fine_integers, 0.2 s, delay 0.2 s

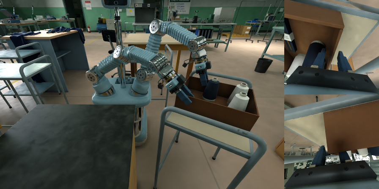R 526 402 21, 40 66 -64, -85 52 0, 40. L 341 553 17, 21 35 -91, -85 52 0, 40. Camera 1024 185 359, -85 -1 -53, -1 100 0
52613,40182,2109,-11379,20286,5348,4018,34085,55296,1750,-13491,24089,2831,4018

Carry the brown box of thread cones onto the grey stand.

48923,34187,7197,-11382,20297,5342,6018,31453,50903,8885,-13490,24082,2825,6018
